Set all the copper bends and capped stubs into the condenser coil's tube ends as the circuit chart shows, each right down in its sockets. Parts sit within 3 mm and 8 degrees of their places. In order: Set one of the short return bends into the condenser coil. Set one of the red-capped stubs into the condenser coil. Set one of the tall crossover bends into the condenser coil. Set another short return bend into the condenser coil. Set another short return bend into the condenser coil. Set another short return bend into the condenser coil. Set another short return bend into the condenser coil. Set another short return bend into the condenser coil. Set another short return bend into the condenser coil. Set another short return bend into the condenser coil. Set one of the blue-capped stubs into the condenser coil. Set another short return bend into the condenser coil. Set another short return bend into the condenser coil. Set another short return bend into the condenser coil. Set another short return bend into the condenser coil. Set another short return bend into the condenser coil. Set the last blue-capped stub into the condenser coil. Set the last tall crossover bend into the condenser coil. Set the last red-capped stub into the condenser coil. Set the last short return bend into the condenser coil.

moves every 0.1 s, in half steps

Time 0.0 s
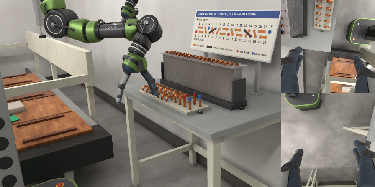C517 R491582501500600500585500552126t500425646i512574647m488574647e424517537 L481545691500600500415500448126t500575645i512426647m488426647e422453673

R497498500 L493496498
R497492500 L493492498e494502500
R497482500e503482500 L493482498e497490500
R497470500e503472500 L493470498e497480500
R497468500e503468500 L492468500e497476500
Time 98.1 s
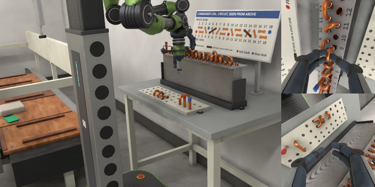C517 R541586621499585552499448585018t500482645i512517646m488517646e495515536 L562569661543588522423548459007t500513645i512489646m488488646e466517653

L497508500
L499514499
L499514499
L499514499
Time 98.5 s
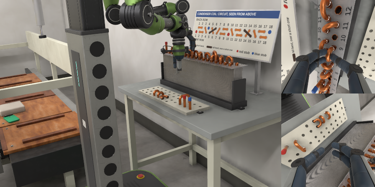C517 R541586621499585552499448585018t500482645i512517646m488517646e495515535 L562571661543588522423548459007t500513645i512489646m488488646e466517653

L497512500
hold
L497504500
hold
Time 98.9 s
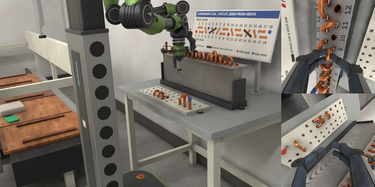C517 R541586621499585552499448585018t500482645i512517646m488517646e495515536 L562573661543588522423548459007t500512645i512489646m488488646e466517653

hold
L496500498t500494498i500506498m500504499
L494498497t500498499i500502499m500502499
Lt500501500i500499500m500499500
L494496497t500502500i500498500m500498500
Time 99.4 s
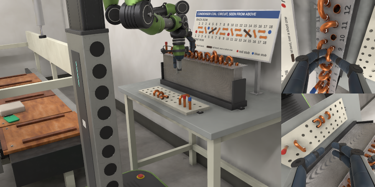C517 R541586621499585552499448585018t500482645i512517646m488517646e495515536 L562573661543588522423548459009t500513645i512488647m488487647e465517653

R497494500 L494480497t500503500i500497500m500497500
R496488498 L487462495500502500500t500503500
R497478497 L473440492500510494500t500502500i500497500m500498500
R499470493 L454432488502520490500m500498500
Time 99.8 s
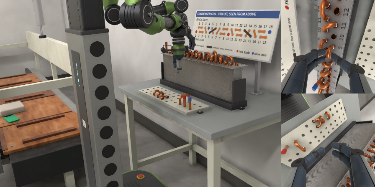C517 R540585621499585552499448585018t500482645i512517646m488517646e495514535 L561568661543587522422548460015t500516645i512485647m488485647e464517653

R499464487497500500500 L437450485502532490500t500501501
R501460477494500500500 L424478483503542494500
R503468465489502500500 L423510484501548501500
R506480451486502499500 L426528485501550507500t500501500
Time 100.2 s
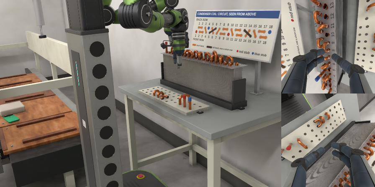C517 R541580619499586551499449586018t500482645i512517646m488517646e493514534 L552563658550585515419552473017t500517646i512483647m488483647e452517653

R508498441483502499500 L430540486501552507500
R508514435483502499500 L431548485501552507500
R509526437482502501500 L434552485501554504500
R506536439480502499500 L434556485501554501500
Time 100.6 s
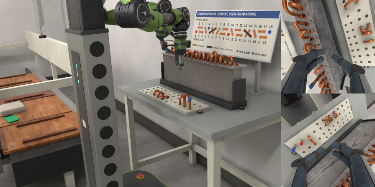C517 R542580610500590544500456590018t500482645i512517646m488517646e490513533 L541569656549587502413549497018t500518645i512483647m488483647e442516653

R506542442480502499500 L435558486500554500500
R506548448480502499500 L438562486500554500500
R506552454483502499500 L441564489500554500500
R506556456483502499500 L444566489500554500500
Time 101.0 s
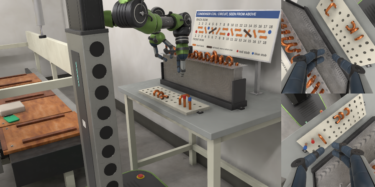C517 R543588600500594533502467594018t500482645i512517646m488517646e489513533 L531579654547587486416549525018t500518645i512483647m488483647e434515652

R504560461482504498500 L447568490499554499500
R506562465480504499500 L448568488500554497500
R504564472480502499500 L451570488500554497500
R502564476483502499500 L452572490501554499500
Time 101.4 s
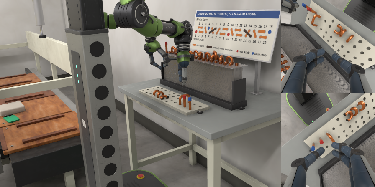C517 R544597594501597524503476597018t500482645i512517646m488517646e491514535 L522590652541587472428550548018t500518645i512483647m488483647e429513651

R502562482486502499500 L456574491500554500500
R501558486 L459576491500554500500
R502552493 L463580493500554500500
R499546496 L466584493500552500500
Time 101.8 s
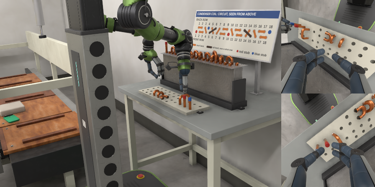C517 R544607592501598518504482598018t500482645i512517646m488517646e493515538 L516602650532587461445550567018t500518645i512483647m488483647e428513650

R500540500 L472592493500540500500
R499534501 L480594494500528500500
R500526503 L490584493
R499520501 L497568491
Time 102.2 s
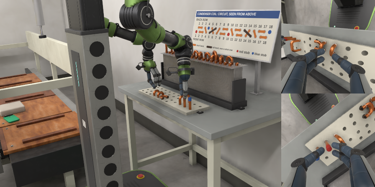C517 R544612592501598518504482598018t500482645i512517646m488517646e495516540 L512614649524586456457550575018t500518645i512483647m488483647e433515650

R500512500 L502542493501502499500
hold
hold
hold
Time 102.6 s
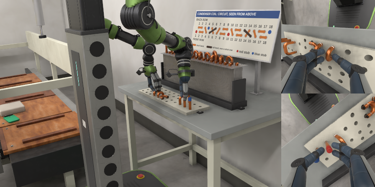C517 R544614592501598518504482598018t500482645i512517646m488517646e496516541 L513621648524587456459550576018t500518645i512483647m488483647e436515651

hold
R497500500t500503500i500497500m500496500 Lt500496500i500505500m500504500
R497500500499500501500t500504500i500496500 Lt500495500m500505500
Ri500496500m500495500 Lt500495500i500505500m500505500
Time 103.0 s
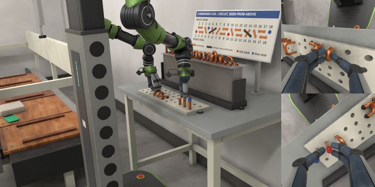C517 R544614592501598517504483598012t500485645i512514646m488514646e496516541 L513621648524587456459550576011t500515646i512487647m488487647e436515651

Rt500504500i500496500m500495500 Lt500495500i500506500m500505500
Rt500504500i500496500m500495500 Lt500499500i500501500m500506500
Rt500504500i500496500m500495500 Lt500497498i500503498m500503498
Rt500501500i500499500m500499500 Lt500493497i500506497m500505497
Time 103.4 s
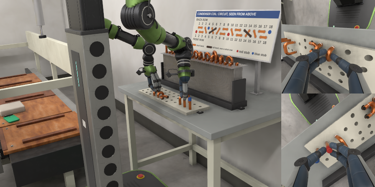C517 R544614592500599517504483598006t500488646i512512647m488510647e496516541 L512621648524587456459550576008t500514646i512488647m488489647e436515651

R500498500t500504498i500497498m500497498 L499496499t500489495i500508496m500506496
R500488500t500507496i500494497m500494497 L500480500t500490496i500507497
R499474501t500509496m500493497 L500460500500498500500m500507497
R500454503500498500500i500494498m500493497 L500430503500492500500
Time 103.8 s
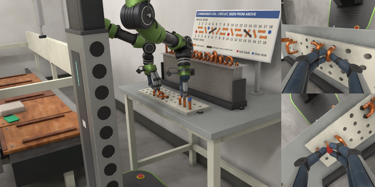C517 R544613592500599517504483598004t500489644i512511646m488510646e496516541 L513619648524587456459550576007t500512645i512489646m488488646e435515651

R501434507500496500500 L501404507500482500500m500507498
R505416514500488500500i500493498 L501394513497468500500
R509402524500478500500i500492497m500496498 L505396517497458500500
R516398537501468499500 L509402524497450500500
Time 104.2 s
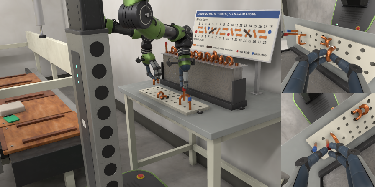C517 R545599594499599517497483598000t500494643i512508645m488506644e494515538 L513603650531586460447550568007t500512645i512489646m488488646e427513649

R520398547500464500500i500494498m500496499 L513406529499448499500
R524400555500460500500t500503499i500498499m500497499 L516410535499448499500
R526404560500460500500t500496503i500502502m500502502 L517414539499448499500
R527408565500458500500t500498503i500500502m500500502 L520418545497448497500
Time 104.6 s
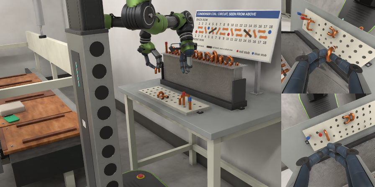C517 R548586601496599517479483596000t500494643i512506645m488505645e497516540 L516590655540586469432551553007t500512645i512489646m488488646e424511646

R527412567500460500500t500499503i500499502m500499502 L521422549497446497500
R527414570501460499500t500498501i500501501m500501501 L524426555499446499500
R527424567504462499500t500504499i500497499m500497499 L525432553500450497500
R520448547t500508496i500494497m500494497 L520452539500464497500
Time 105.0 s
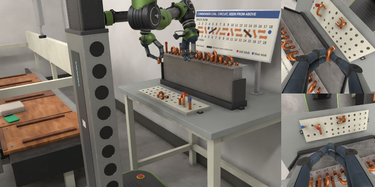C517 R553571613493598516457482588000t500494645i512505646m488505646e502517547 L520577664549585482420553529007t500512645i512489646m488488646e425512643

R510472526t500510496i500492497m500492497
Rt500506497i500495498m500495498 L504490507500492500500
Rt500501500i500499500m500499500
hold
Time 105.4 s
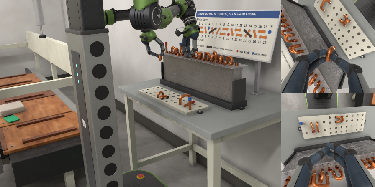C517 R554569615492598517454481587000t500495645i512504646m488504646e504517549 L521575666551585485418553524007t500512645i512489646m488488646e426512643

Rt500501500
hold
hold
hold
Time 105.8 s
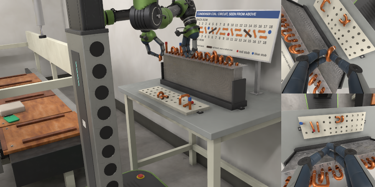C517 R554569615492598517454481587000t500495645i512504646m488504646e504517549 L521575666550585485418553524007t500512645i512489646m488488646e426512643

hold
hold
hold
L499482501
